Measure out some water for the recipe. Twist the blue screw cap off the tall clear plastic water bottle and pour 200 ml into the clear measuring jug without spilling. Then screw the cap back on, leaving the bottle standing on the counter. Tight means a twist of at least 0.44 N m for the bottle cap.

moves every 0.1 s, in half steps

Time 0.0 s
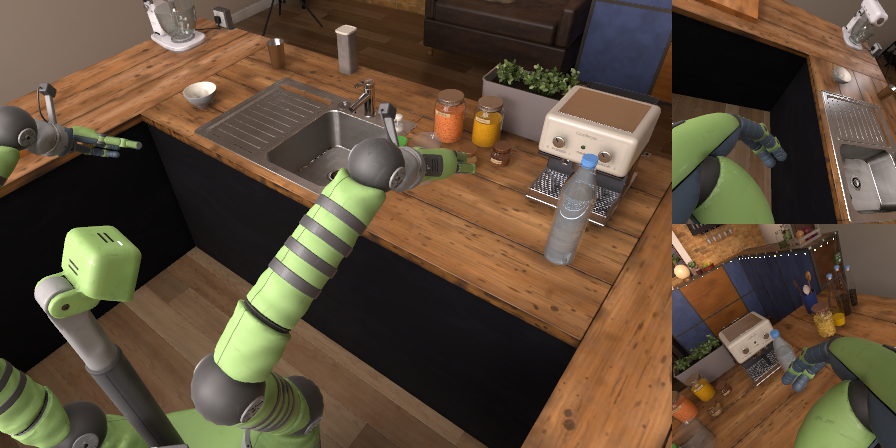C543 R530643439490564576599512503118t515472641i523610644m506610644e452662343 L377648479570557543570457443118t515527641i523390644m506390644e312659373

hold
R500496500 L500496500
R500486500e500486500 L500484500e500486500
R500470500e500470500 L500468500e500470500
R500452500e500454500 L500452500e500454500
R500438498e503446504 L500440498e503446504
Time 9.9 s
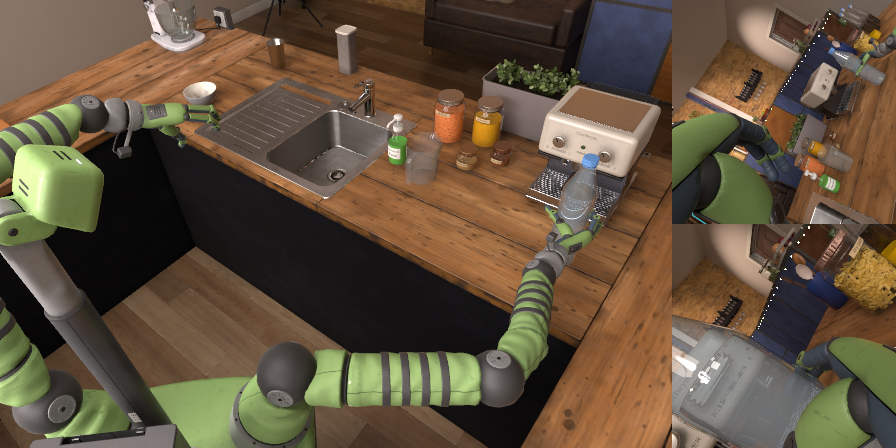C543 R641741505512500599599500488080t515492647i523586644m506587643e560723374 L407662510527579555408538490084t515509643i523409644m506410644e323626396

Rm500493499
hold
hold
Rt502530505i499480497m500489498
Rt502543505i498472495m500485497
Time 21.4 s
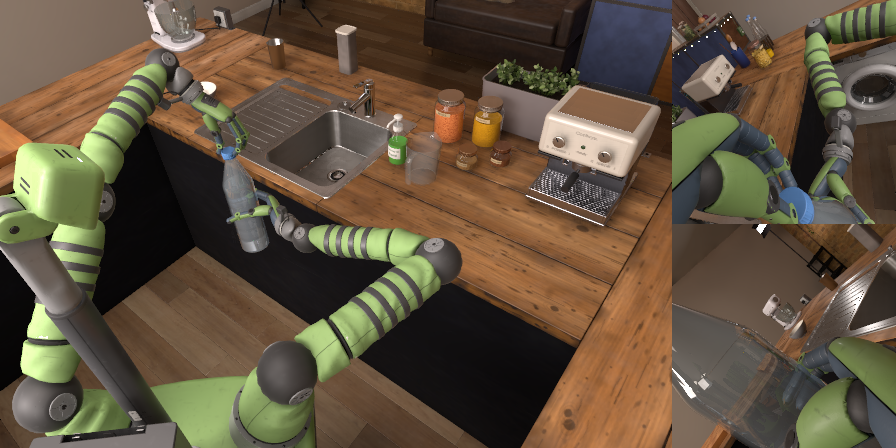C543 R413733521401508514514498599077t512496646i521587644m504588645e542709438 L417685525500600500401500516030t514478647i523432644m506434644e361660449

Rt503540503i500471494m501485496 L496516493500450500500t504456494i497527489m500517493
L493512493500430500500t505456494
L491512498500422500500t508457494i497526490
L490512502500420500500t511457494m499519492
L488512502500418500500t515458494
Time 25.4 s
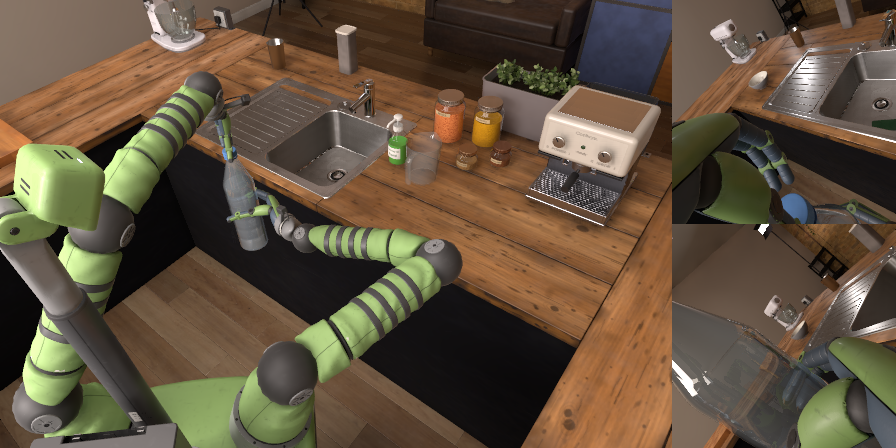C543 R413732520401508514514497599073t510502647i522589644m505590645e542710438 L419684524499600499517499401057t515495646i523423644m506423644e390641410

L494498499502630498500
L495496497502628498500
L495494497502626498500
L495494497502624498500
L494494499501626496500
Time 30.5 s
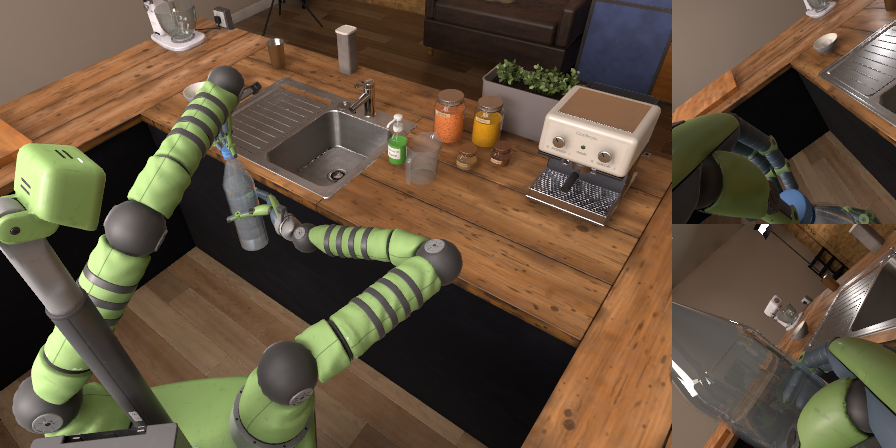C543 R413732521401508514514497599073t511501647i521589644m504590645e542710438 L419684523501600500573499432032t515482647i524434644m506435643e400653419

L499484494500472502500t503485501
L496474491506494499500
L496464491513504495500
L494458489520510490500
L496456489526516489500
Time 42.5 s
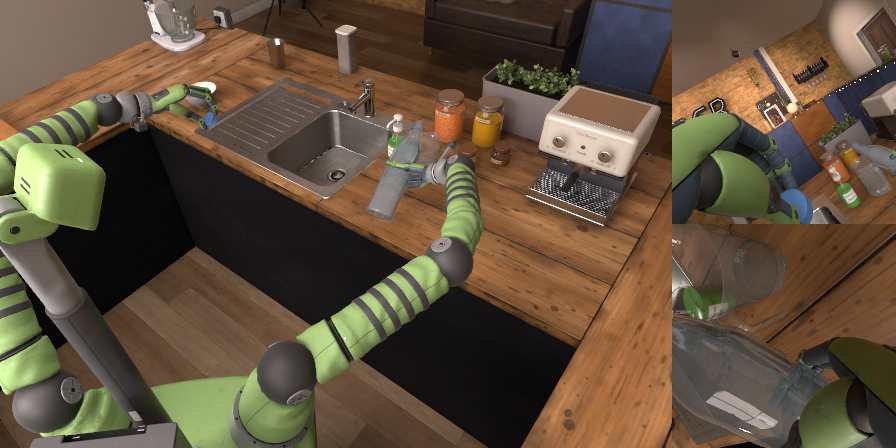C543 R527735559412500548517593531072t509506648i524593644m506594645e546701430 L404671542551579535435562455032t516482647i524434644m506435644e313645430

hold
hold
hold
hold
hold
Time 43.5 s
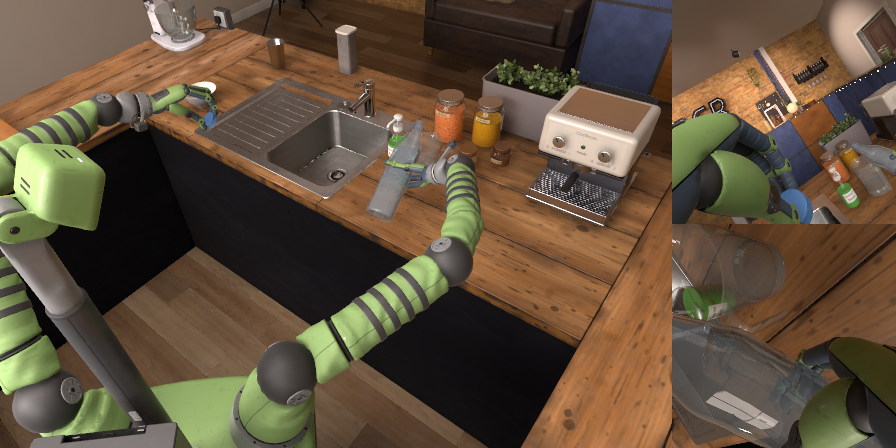C543 R527735559412500548517594531072t509506648i524593644m506594645e546701430 L404671542551579535435562456032t516482647i524434644m506435644e313645430

R448484474504494499500 L504498487491480498500
R414480460513492495500 L508498480487468496500
R397480456521490492500 L509498476485462495500
R384482452526490489500 L511500475483458495500
R382482452528490488500 L511498475483456495500
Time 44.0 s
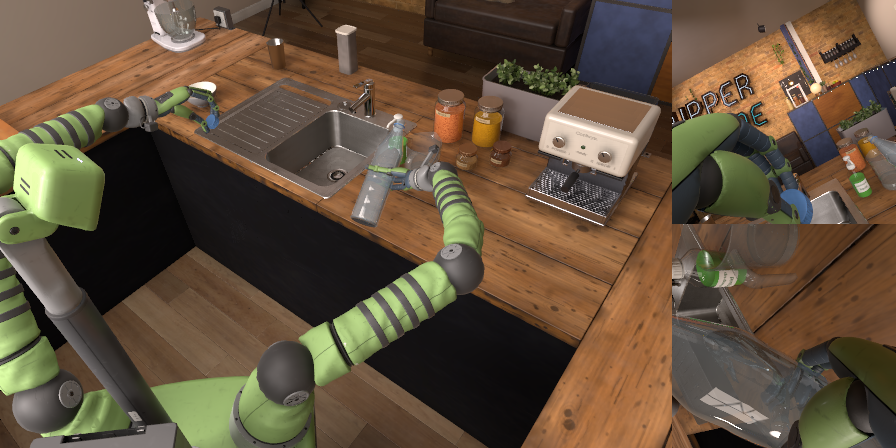C543 R513733553410498544518590541072t509506648i524593644m506594645e550697420 L406672540546581537446559440032t516482647i524434644m506435644e319637421

R389484457526490489500 L508496480485460495500
R403484463524492489500 L506496480487466496500
R412486467522492489500 L505496485489470496500e569470457
R416488468520492490500 L505498485489470496500e571474459
R418488468521492492500 L505498485489470496500
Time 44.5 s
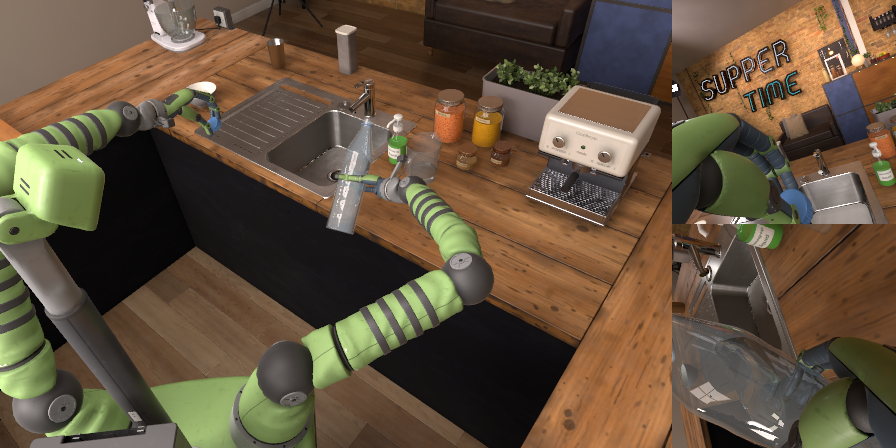C543 R490731544407497537522576561072t509506648i524593644m506594645e552696414 L408672536538583540468552421032t516482647i524434644m506435644e334629410

R418488468519492492500 L505498483489470496500
R412488467521492492500 L507498482489470496500
R403488465524490489500 L507496482487466496500e601488455
R392490461528490486500 L509496482485464497500e607496456
R383490458530490486500 L509496482485460497500e616502456
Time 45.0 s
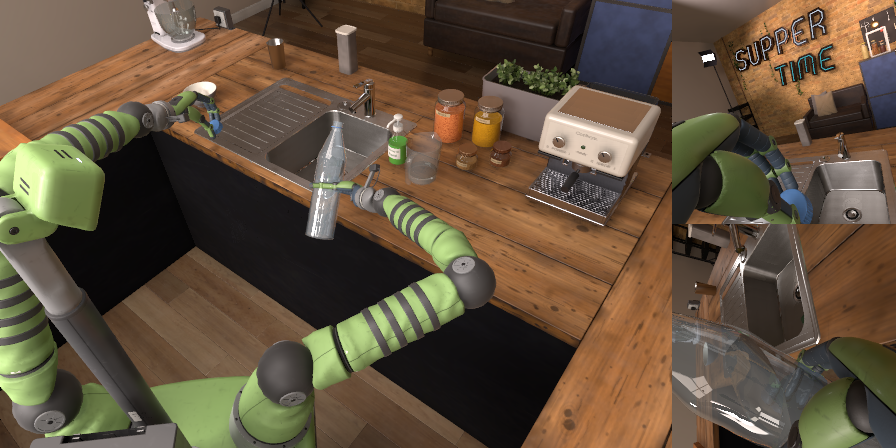C543 R473730538405497532522565573072t509506648i524593644m506594645e553698413 L409672534533586540487546412032t516482647i524434644m506435644e353625400

R377490458532490485500 L510496480485458495500
R373490456534488485500 L510496478485456495500
R373492456534488487500 L510496478483454495500
R373492456534488487500 L510496480483456495500
R378492459534488487500 L510496480483456495500
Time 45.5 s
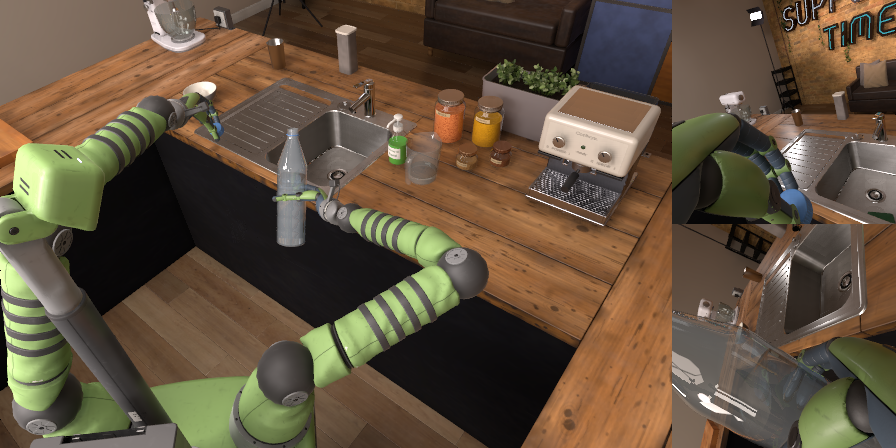C543 R444729528403500523521540589072t509506648i523593644m505593645e550697419 L412672529523590537520533408032t516482647i524434644m506435644e377629392

R382492463532488485500e467482558 L510498480483456495500
R391492465530490486500e463478559 L512498479483456495500
R401492465526492487500e460474555 L512498479483456495500
R414494470524492489500e461476551 L510498480483456495500
R425496474520492490500e462482546 L510498480482458493500
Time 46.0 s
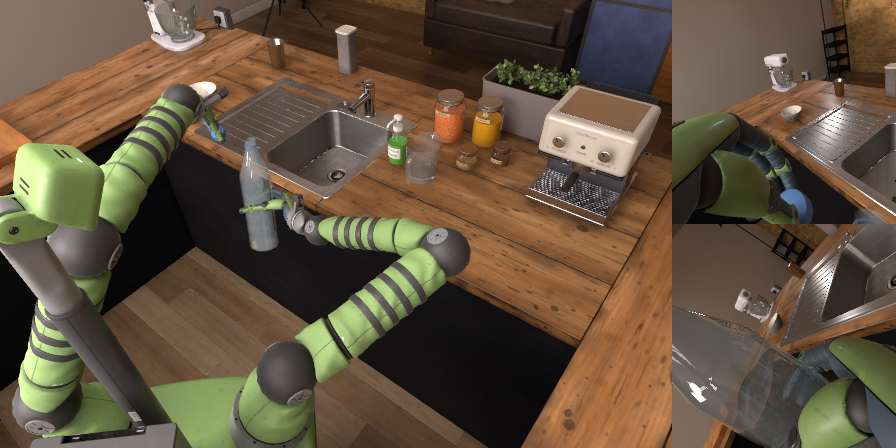C543 R423729521401503517517520597072t509506648i523592644m505593645e543694431 L414672526516593532547522414032t516482647i524434644m506435644e393637392

R442502483519494492500e469492541 L510498480483458495500
R458510492513496493500e477508535 L511498482483458495500
R475514499509498494500e485514526 L511498482485460495500
R488508500e493512514 L507500484485464495500
Re495500505 L505498485487470496500t500486501
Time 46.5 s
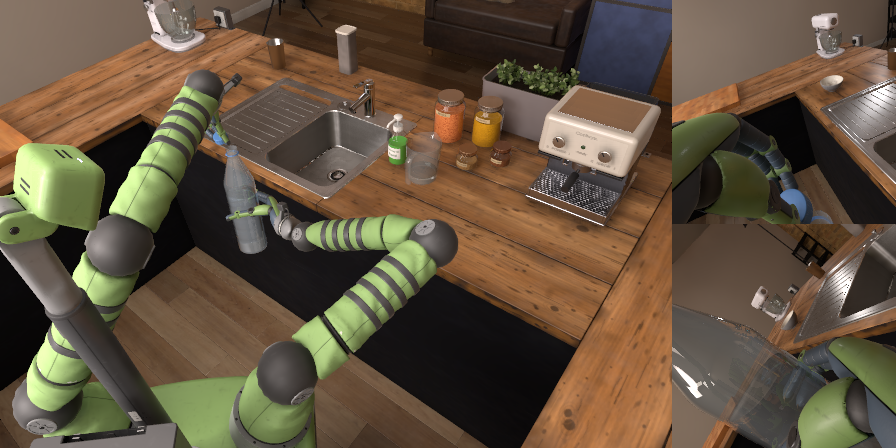C543 R413732519401506513514509599072t510506648i522592644m505593645e539695438 L417672521511596524573508432032t516482647i524434644m506435644e401644399

Re498498500 L504498487489474496500
Re496496501 L504498489493482497500
Re498500500 L500498492496490499500
Re496496501
Re496496501
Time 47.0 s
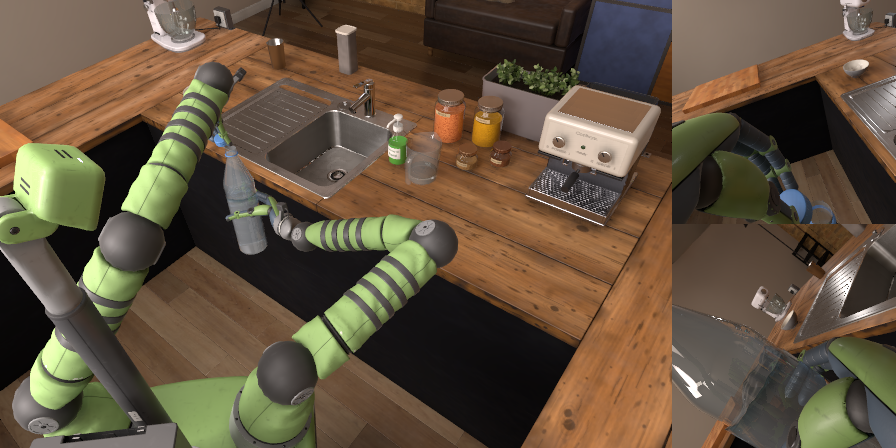C543 R413732519401506513514509599072t510506648i522592644m505593645e539695438 L418672520510597520581504442032t515482647i524434644m506435644e403647404

Re496496501
Re496494501
Re496494501
Re496494501
Re498498500 Lt502486500i498510497
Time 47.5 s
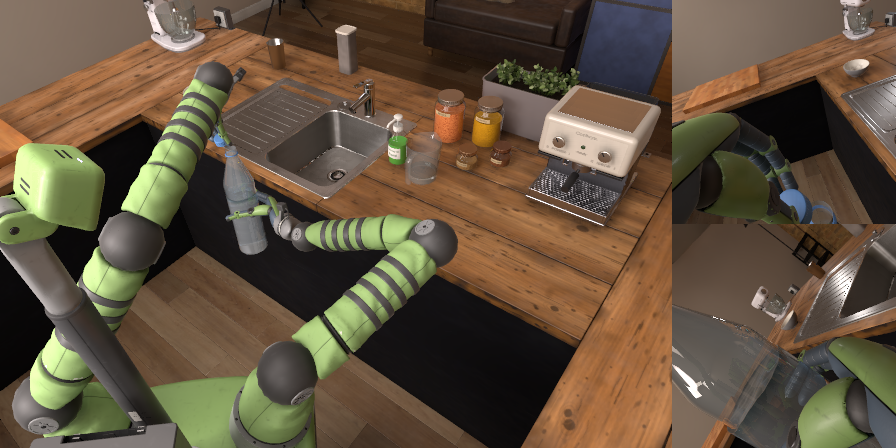C543 R413732519401506513514509599072t510506648i522592644m505593645e539695438 L418672520510597520581504442032t515482647i524434644m506435644e403647405

Re498500500
Re498500500
Re496496501
Re496494501
Re496494501
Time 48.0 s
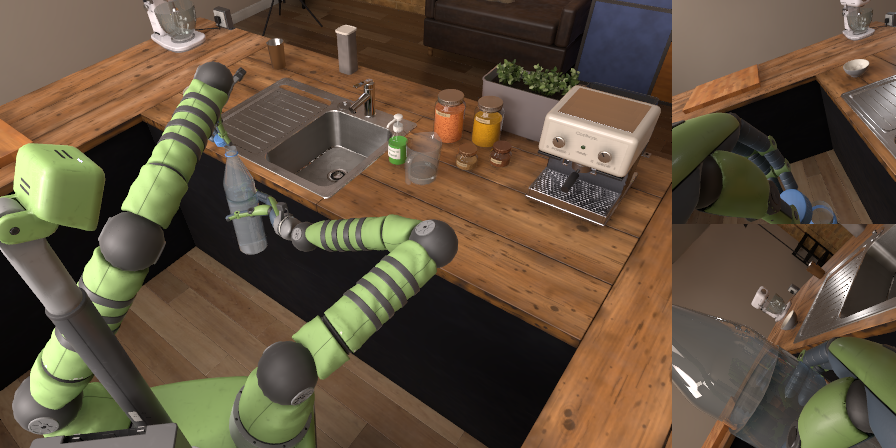C543 R413732519401506513514509599072t510506648i522592644m505593645e539695438 L418672520510597520581504442032t515482647i523434644m506435644e403648405

R497494496504500497500e495498503 L497500496
R497496496505500497500e496500503 L495500495498500500500
R495496495507500496500e495504505 L493502493
R493496495509500496500e497502505 L490502492496500501500
R491496496511500496500e493502507 L490504490
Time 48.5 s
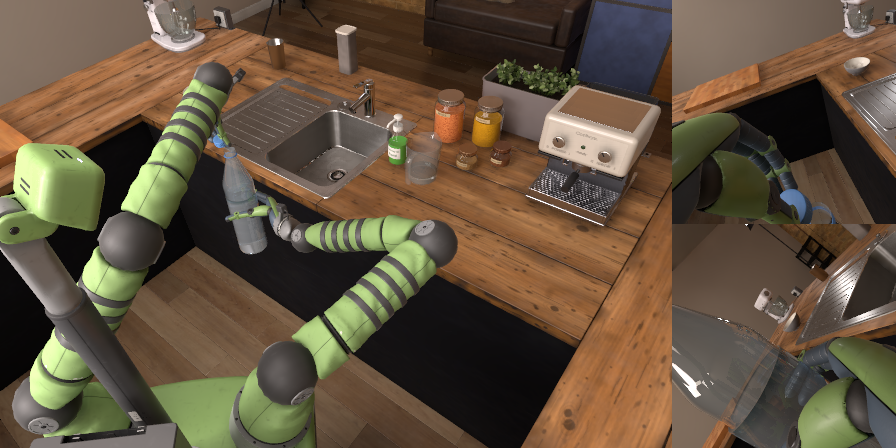C543 R413732519401506514514506599072t510506648i522592644m505593645e539696439 L417673519509598519581504442032t515482647i523434644m506435644e403647405

R493496495511500496500e493500507 L490504490496500503500
R493496495509500496500 L492502491
L494500493
hold
hold
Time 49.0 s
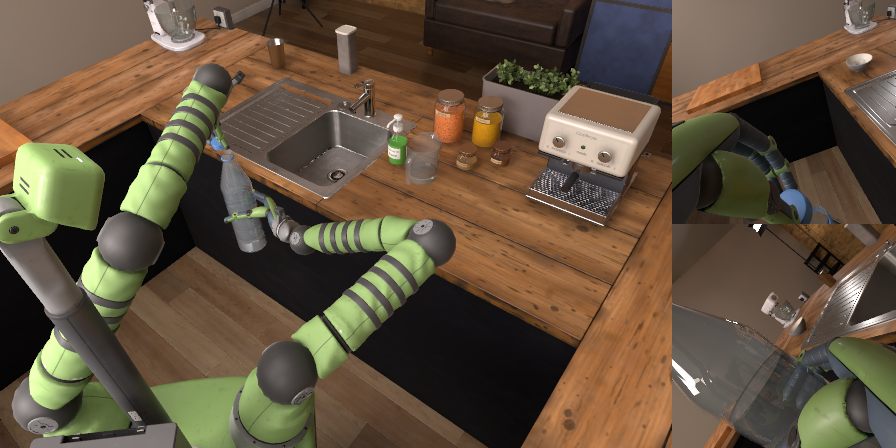C543 R412732518401507514514500599072t510506648i522592644m505593645e538696440 L416674518508598517581504442032t515482647i523434644m506435644e403647404

hold
L507502513491500504500
L514510528483500507500
L515520532476500511500
L508528521474500511500
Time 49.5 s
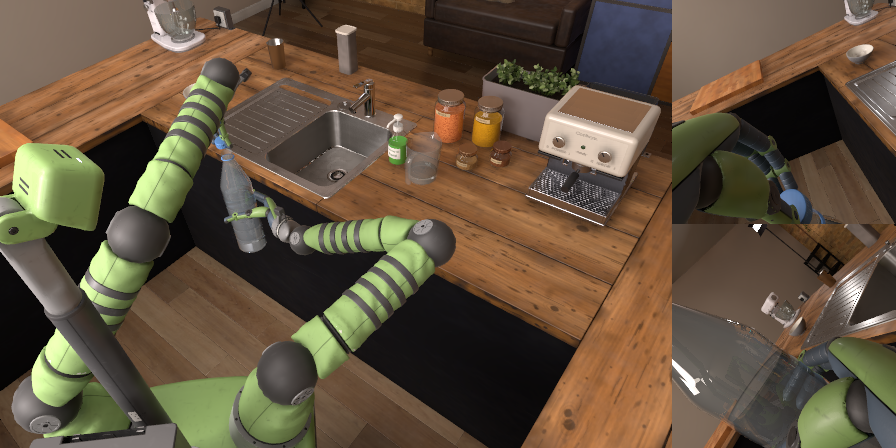C543 R412732518401507514514500599072t511506648i522592644m505593645e538696440 L417675521505599512581503442032t515482647i523434644m506435644e402652415

L501526504479500508500
L497524496487500505500
R499494496 L497522495
L497518496
L497516496
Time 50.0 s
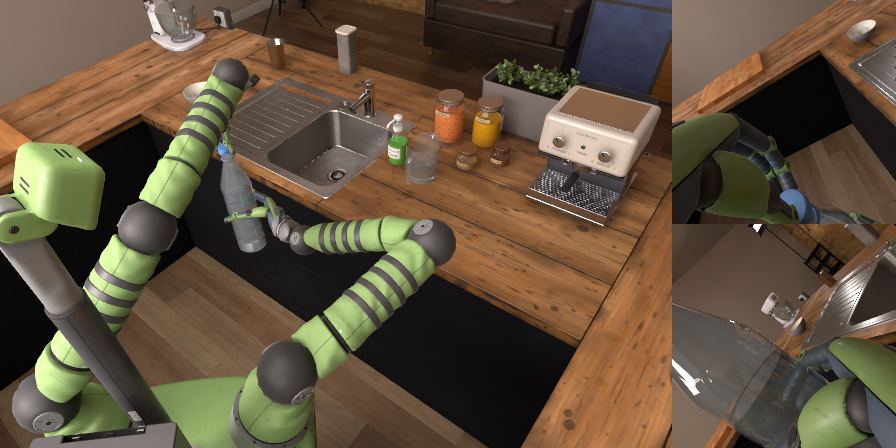C543 R412732518401507514514500599072t511506648i522592644m505593645e538696439 L418681522500600500581500442032t515482647i523434644m506435644e402657422

L497514496
L497514496
L497512496500506500500
L495508497500536500500
R498492498504500497500 L495506497500572500500
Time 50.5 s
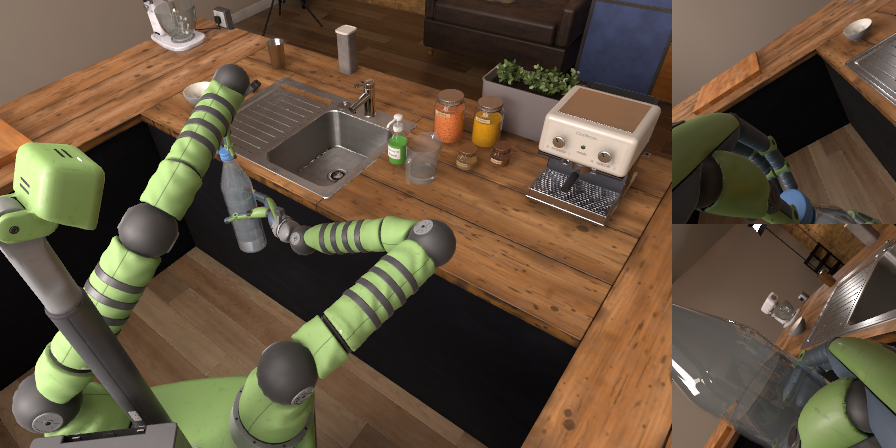C543 R412733518401507514514500599072t510506648i522592644m505593645e538697440 L418684522500600500578499438032t515482647i523434644m506435644e403655419

R497492496 L493502495502604500500
L493502495502622500500e420408428
L493504497502630500500
L493504497502632500500
L494504499502630500500
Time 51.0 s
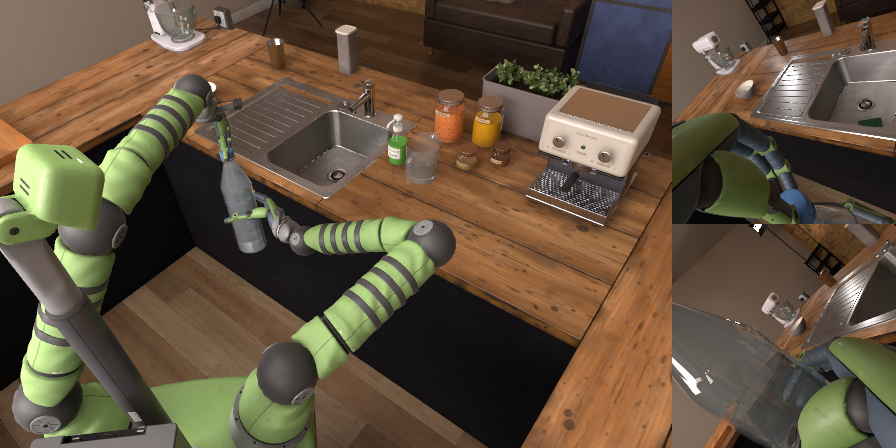C543 R412733518401507514514500599072t510506648i522592644m505593645e538697440 L417684522500600499505499400032t516482647i523434644m506435644e385637407

L494502499502628500500
L496502499502626498500
L496500501502626498500
L496500501501626496500e425538601
L496500503500628498500
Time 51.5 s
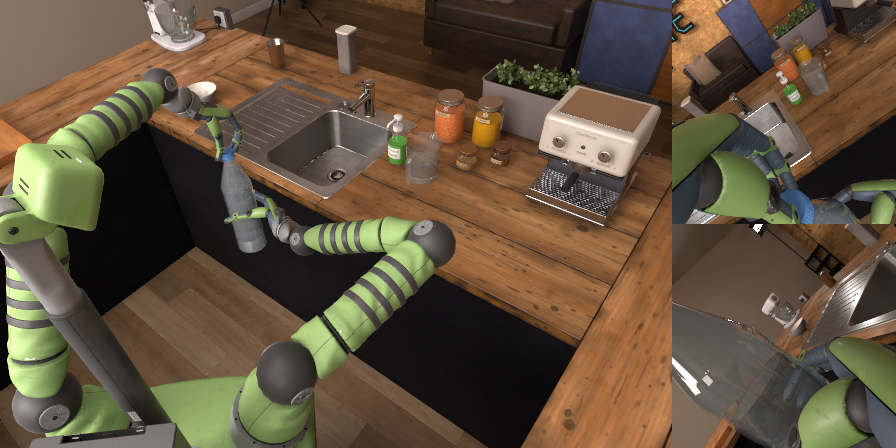C543 R412733518401507514514500599072t509506648i522592644m505593645e538697440 L417684523499600500424499435032t516482647i523434644m506435644e360635421

L498502502499622496500
L498502500499608496500
L498504500499594496500
L496502499500576498500
L496502499500550498500
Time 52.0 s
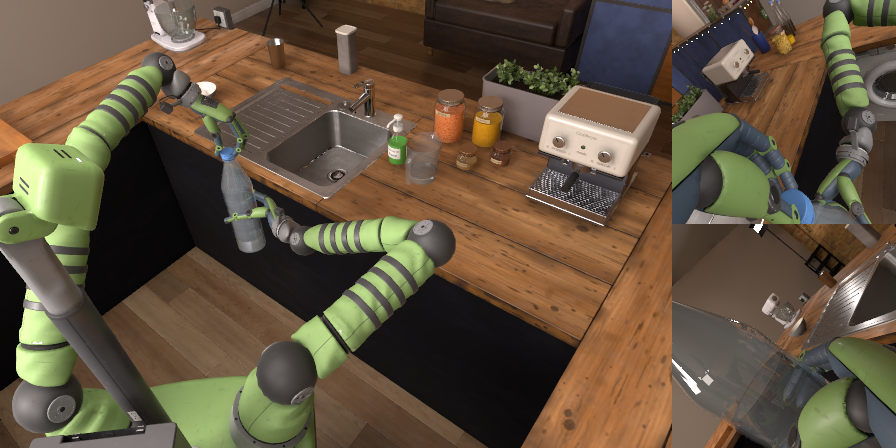C543 R412733518401507514514500599072t510506648i522592644m505593645e538697439 L417684523500600501400500501032t516482647i523434644m506435644e359652443

hold
hold
Rt505531501m501480496
hold
Lt501492500i499506498m500502499
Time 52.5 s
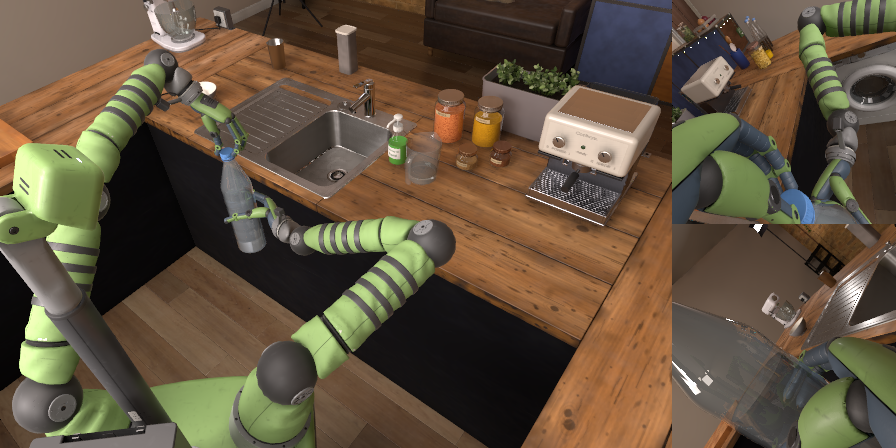C543 R412733518401507514514500599071t510506648i522592644m505593645e538697439 L417684524500600500401500517032t516482647i523434644m506435644e361657447

Lt500499500i500501500m500501500
L495500497500490500500t500501500i500499500m500499500
Re496496503 L495500495500466500500t500501500i500499500m500498500e473456467
L493500493500442500500t500502500i500498500m500498500
L492500491500424500500t500502500i500498500m500497500
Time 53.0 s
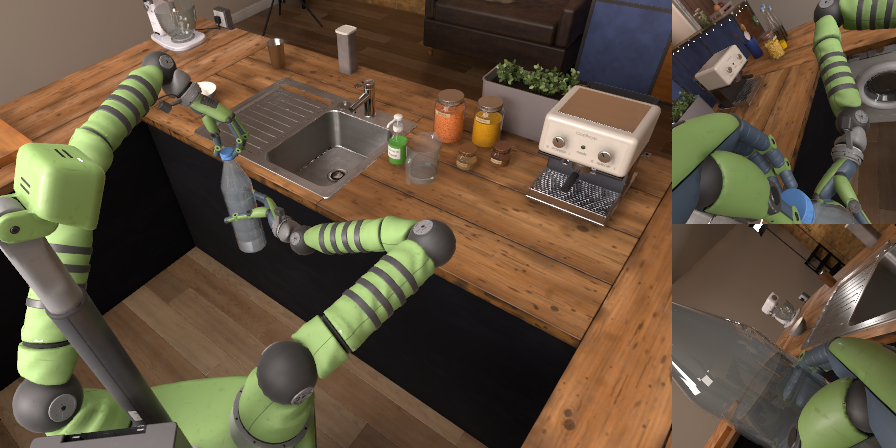C543 R412733518401507514514500599070t510507648i522592644m505592645e538697439 L417685524500600500400500501037t515484647i524432644m506433644e358651442

L494500491500406500500t500508500i500493500m500493500
R500494498 L496498491500388500500t500515499i499487499m500488500
L498496490502380500500i500491499
L500496490502378500500t500506499
L502496491504380499500e579464406
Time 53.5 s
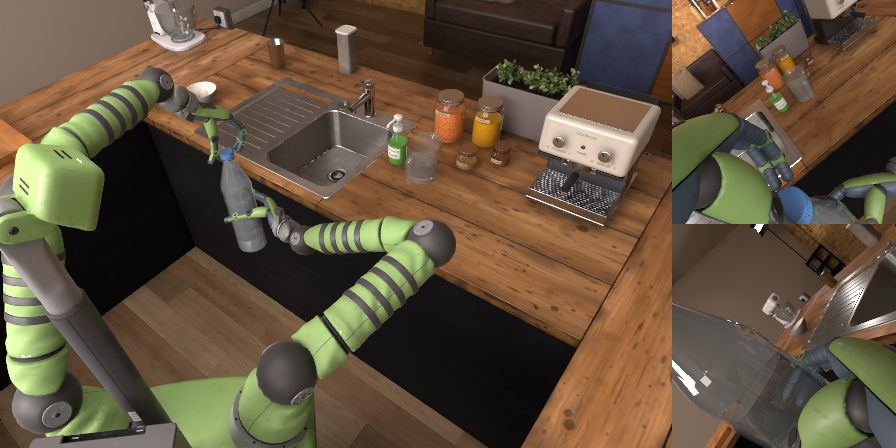C543 R412732518401507514514499599070t510507648i522592644m505593645e538697439 L416685522500600499422499437063t515499646i523420644m506421644e357634420

L503496495502380502500e608486419
L505494495502378502500
L505494497502374502500
L505494497502372502500
L506494499503370504500
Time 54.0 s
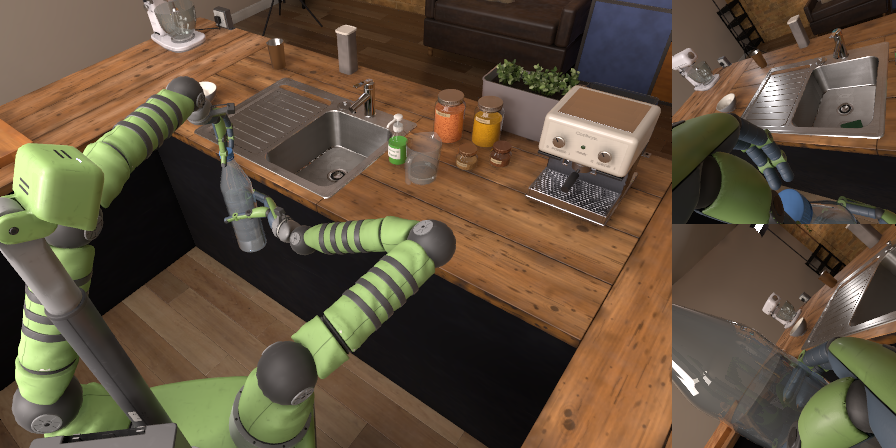C543 R412732518401507514514499599070t510507648i522592644m505593645e538697439 L417685522501600499510499400063t515498645i523420644m506420644e382636407

L506494499503374504500
L508496500501382504500
L506496499500398502500
L504500497498432502500
L501500496498464502500
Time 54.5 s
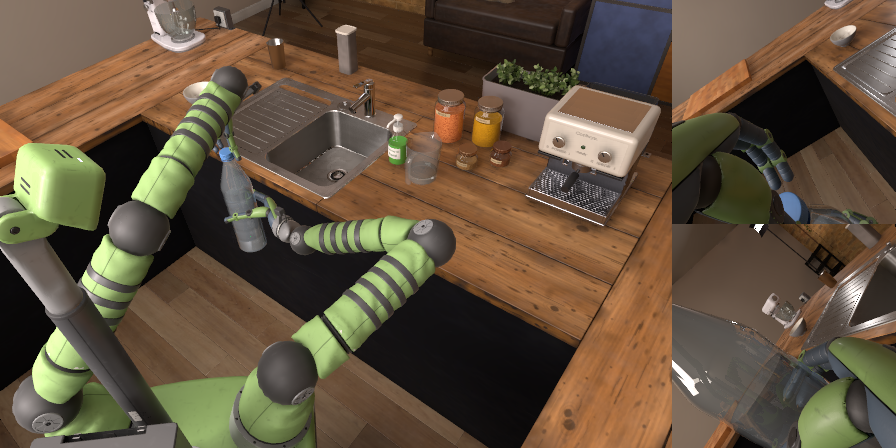C543 R412733519401507514514500599070t510507648i522592644m505593645e538696440 L419685523501600500578500438063t515498645i523420644m506420644e400654420

R497494496504500497500
L499498494500498500500
hold
hold
hold
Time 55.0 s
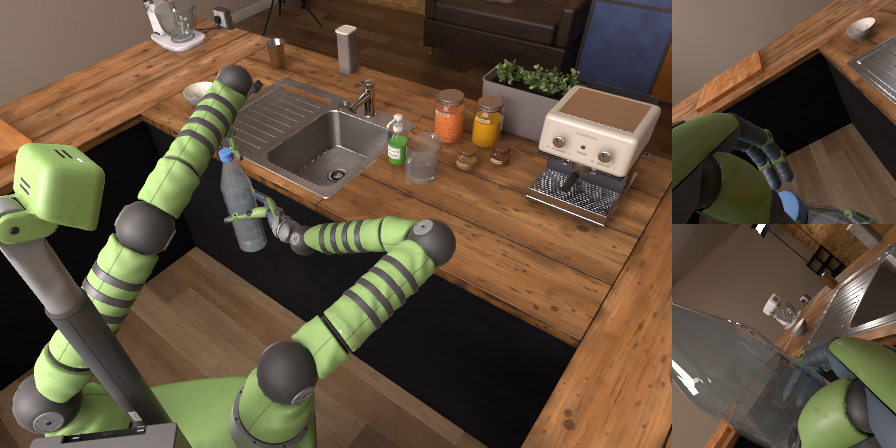C543 R412733518401507514514499599070t510507648i522592644m505592645e538697440 L419685522500600500581500442063t515498645i523420644m506420644e401656422

L498498490t500498500i500502500m500502499
L499498484t500493501i499504500m500503499
L499498484t500499500i500502500
Lt499495500i500505500m500505500
L497498495t499496500i500505500
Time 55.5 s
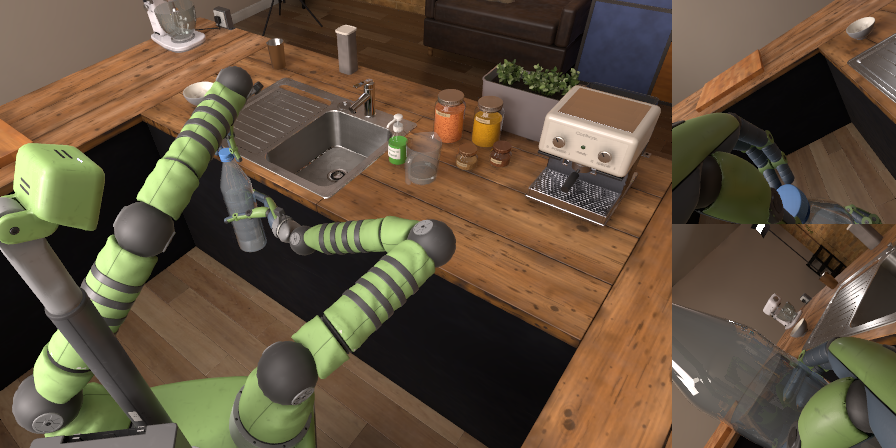C543 R412732518401507514514499599070t510507648i522592644m505592645e538697440 L419685521500600500581500442055t515494646i523424644m506424643e401655419

Lm500504500
Lt500495500i500505500m500504500
Lt500495500m500504500
Lt500495500i500505500m500504500
Lt500495500i500499500m500505500
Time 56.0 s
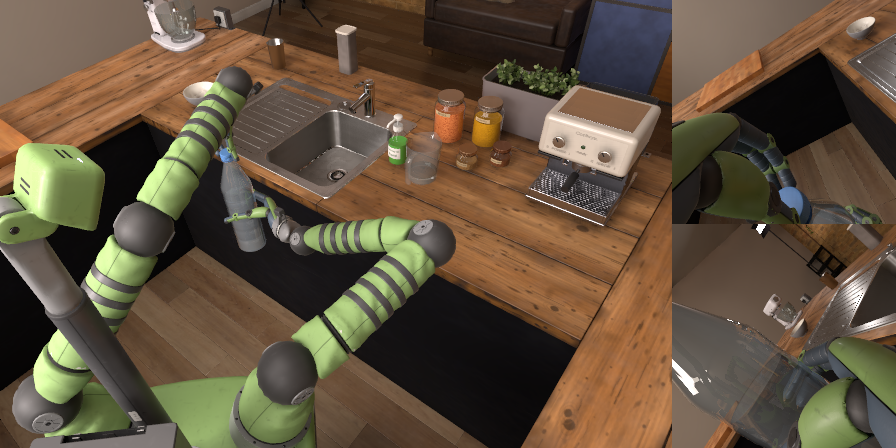C543 R412733518401507514514498599070t509507648i522592644m505592645e538697440 L419685521500600500581500442039t515485646i523431644m506431643e401655419

Lt500495500
Lt500492501i499506499m500502500
Lt501477500i498516496m500507497
L497500496t502468499i498520494m500511496
L497510496m500511496
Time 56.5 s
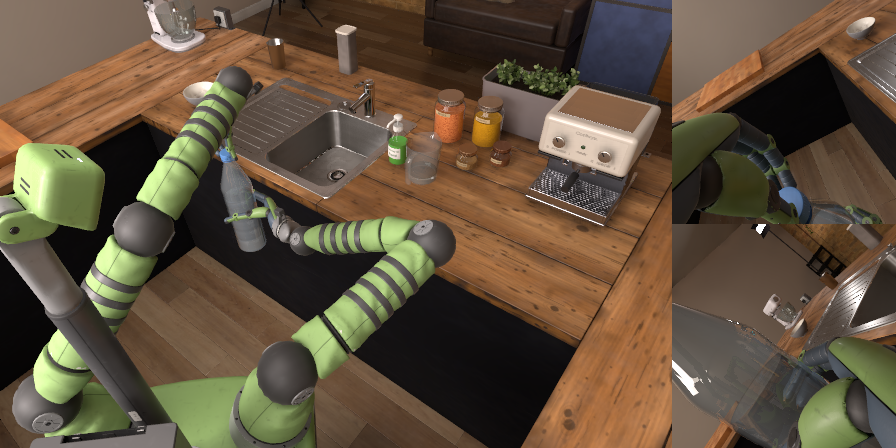C543 R412733518401507514514498599070t509507648i522592644m505593645e538697440 L419685521500600500581500442032t515479647i523432644m506432644e401655419

L497520496500506500500t502469498i498521494m500513496
L495520495500540500500t502467497i497523493m500514495e498466451
L492514491500580500500t503460495i497526491m500516494e472432422
L490510490500612500500t504456493i496528489m500517493
L487510488500626500500
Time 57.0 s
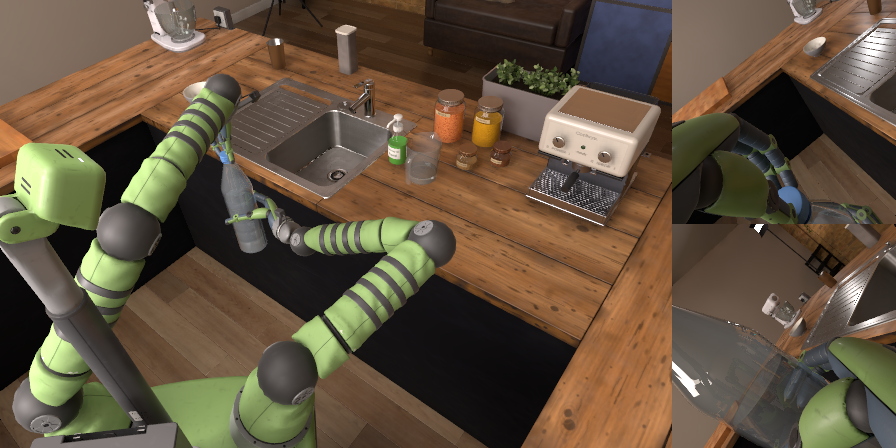C543 R412733518401507514514499599070t508507648i521592644m505592645e538697440 L418686520500600500556500417030t513478647i524433644m506432644e398645409

L488512492500632500500
L487514495498632498500
L487514496498628498500
L487512496498624498500
L489510498500622498500
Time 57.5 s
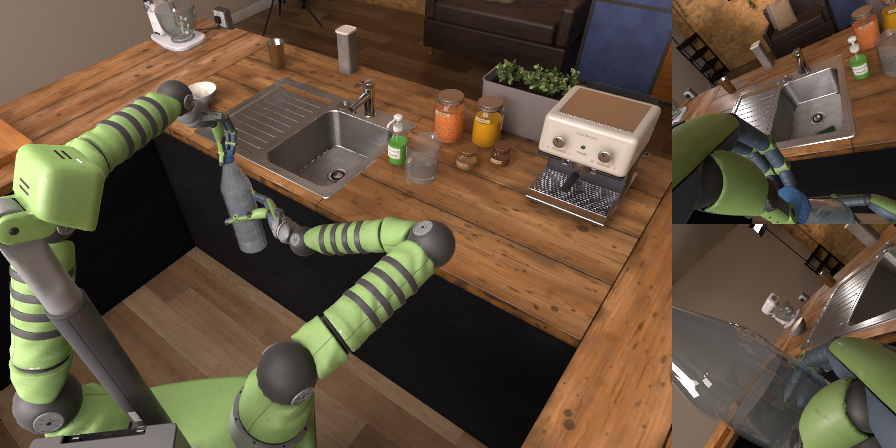C543 R412733518401507514514500599070t507507648i521592644m504592645e538697440 L417686520500600500466500406031t513478647i523432644m506431644e367631409

L490510500500620498500t506457494
L490510500500614498500e431536592
L489510498498606500500e459544590
L493512495498598500500e481552589
L494512493498594500500e494560591
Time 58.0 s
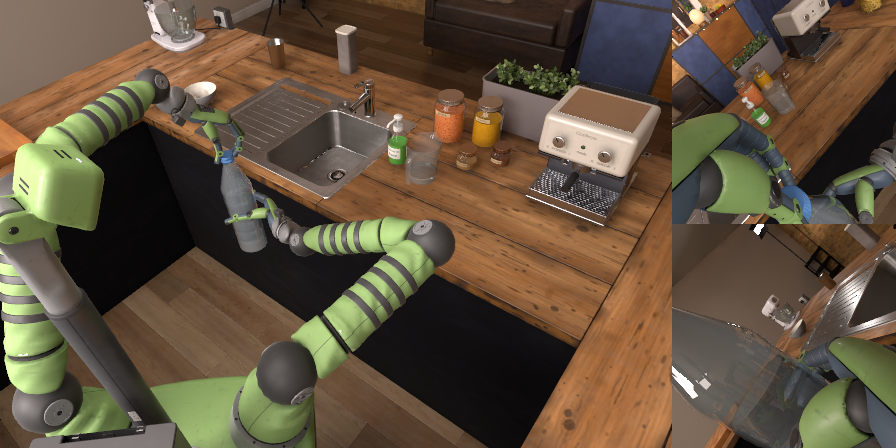C543 R412733519401507515515499599071t506506648i522591644m505592645e538697440 L416686520500600501409500459030t521478647i522431644m505433643e352637426

L493512495498578500500t496457494i498530488m500515494e502558579
R497490496501496496500 L493512495496550501500
Lt491458494
Lt490458494
Lt489458494
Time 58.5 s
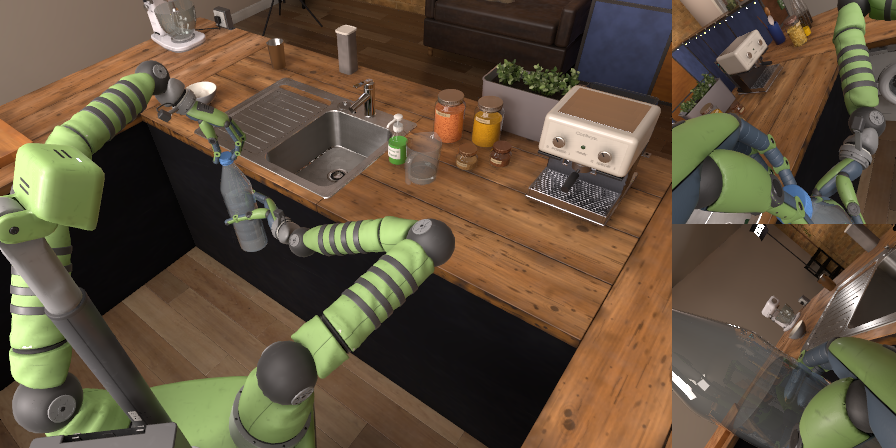C543 R412733518401507516516499599071t506506648i522591644m505592645e538696440 L415686520501600501400501490028t524476647i523431644m503434643e352643434

Lt488458493
Lt495479499i498516496m501507498
Lt501500499i500500501m500501500
L497510496t501501500i500499500m500499500
Lt500501500i501499500m500498500
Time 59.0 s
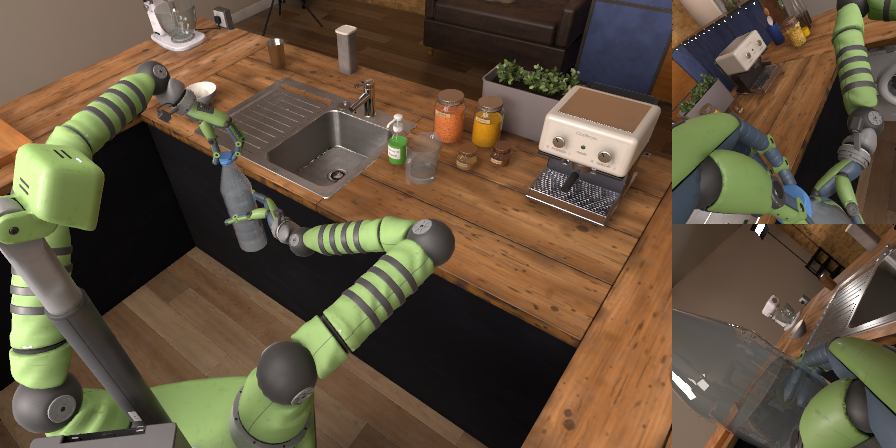C543 R412733518401507515515498599071t506506648i522591644m505592645e538697440 L415686520501600500400501491032t525478647i523429645m503434643e352644435

R500490498 Lt499501500i500498499m500497500
Lt499502500i500498500m500497500
Lt495513499i500492499m501491500
Lt492519498i500489500m502486501
Lt490519497i500493500m503488501
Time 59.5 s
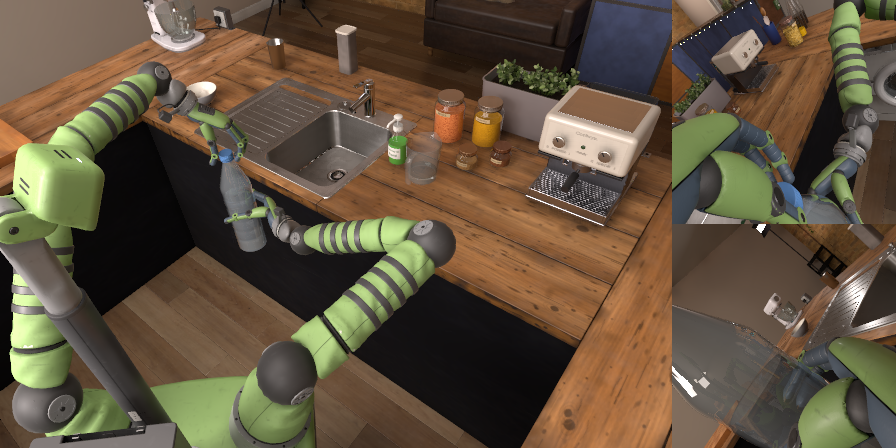C543 R412732518401507514514498599071t509505648i522591644m505592645e538697439 L415687520500600500400500492047t522487647i523423644m503426643e353644436

Rt505532501 Lt494507498i500499500m502497500
L498498498t498499500i500504500m501504500
L498496500i500504500
Rt504529500 L496494503i500503500
L497492505
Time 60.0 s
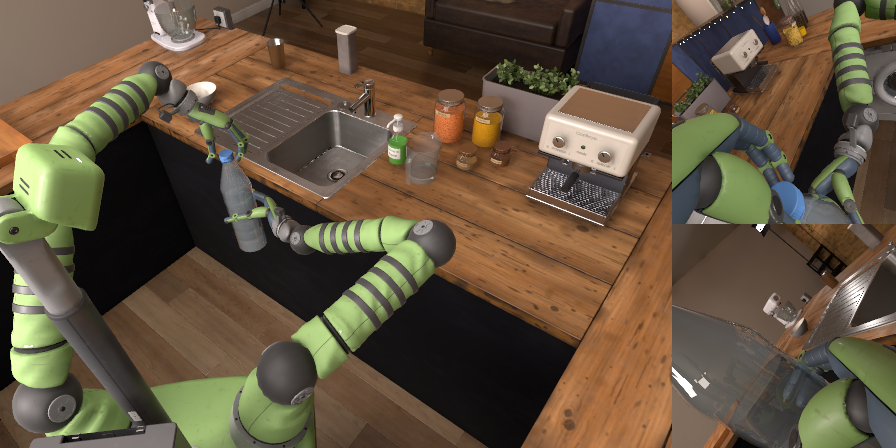C543 R412732518401508514514499599069t508508649i522591644m505592645e538697439 L415687521500600500400500492059t515496646i523422644m506422644e353645436

L497494505
L498494502
L498486500504500497500t500501500i500499500m501499500
L497472496507500496500
L494458491513498491500t500504499i500496500m500496500
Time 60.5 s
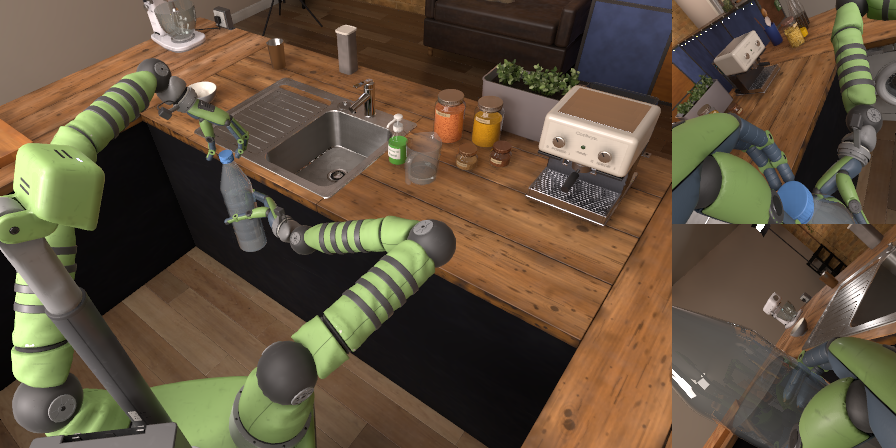C543 R412732518401508514514499599071t507505648i522591644m505592645e538697439 L415686522500600500400500492060t515497646i523422644m506422644e353645437

L491450484516494487500
L484450473516486480500t500504499i500496500m500496500
L480458463515480474500
R513494495502504498500e502492491 L476470454512474471500t500503499i500497500m500497500
R540494494502508498500e515488473 L476480450510472467500
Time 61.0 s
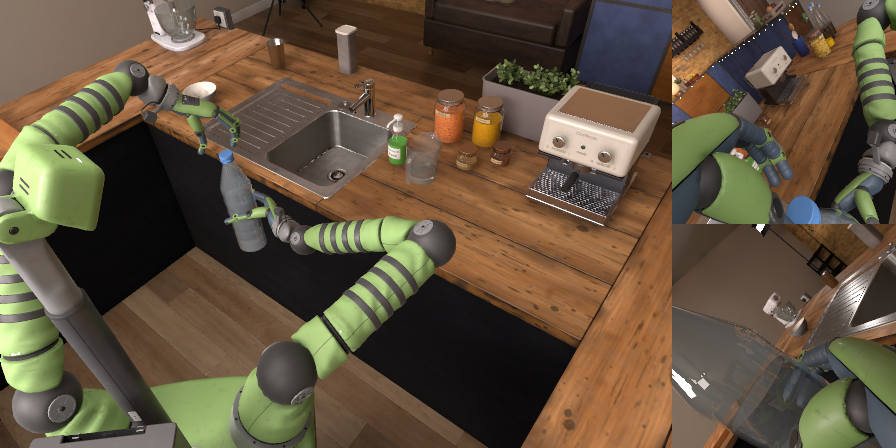C543 R412732518401508514514499599071t507505648i522591644m505592645e538697439 L413676518514598513403516483070t515501645i523417644m506416644e342635423

R572496492502514498500e529482449 L473484448510470467500t500503499i500497500m500497500
R596496489502518498500e535480432 L473486448508470468500
R611496486502522498500e540476416 L473488448508470468500t500504499i500497500m500497500
R623494483502524498500e540478406 L476488450508470468500
R631494484502526498500e537478401 L476488450508470468500t500504499i500497500m500497500
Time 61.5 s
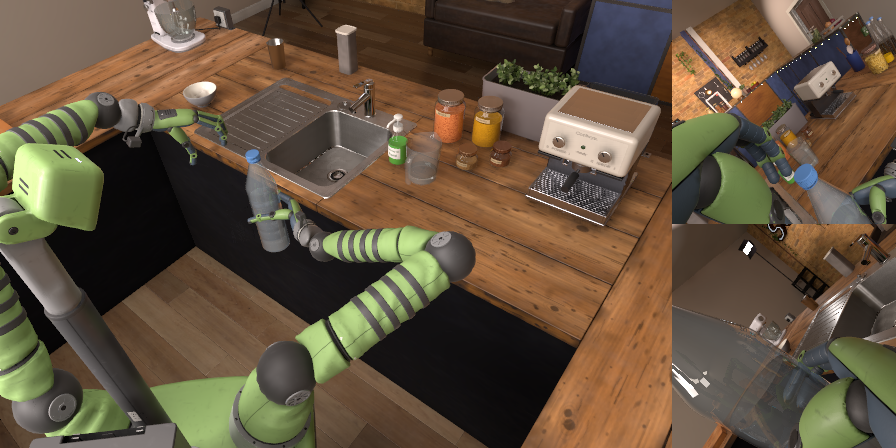C543 R432733517404508527527498596071t507505648i522591644m505592645e546693424 L409673508533591524415540464077t515504644i523413644m506412644e326627403

R635496483500528498500e534480397 L476488452508472470500
R636496485502528498500e528482398 L478490453507474472500t500503499i500498500m500498500
R636496485500528498500t504532501e523484400 L480490459507476476500
R634494485502526498500e519488402 L482492463506480478500t500503500i500498500m500499500
R634494485502526498500e515490405 L483492469505484483500i500499500m500499500
